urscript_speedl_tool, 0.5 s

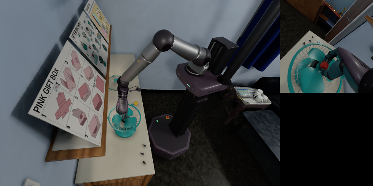R -45 776 517, 0 100 -1, 3 -1 -100, 25, tips 16 26 124, 23 66 125, 6 65 125, -10 41 57, -21 40 52. Base. Camera 957, 5 73 69, 100 -8 0

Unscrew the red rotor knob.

speedl(in_tool([0.001, 0.000, -0.001, 0.00, 0.01, -0.29]), a=5)
rq_move(228)
set_thumb([0.000, 0.000, 0.000])
set_index([0.000, 0.000, 0.000])
set_middle([0.000, 0.000, 0.000])
set_ring([-0.001, 0.004, -0.003])
set_little([-0.002, 0.004, -0.002])
set_base([0.000, 0.000, 0.000])
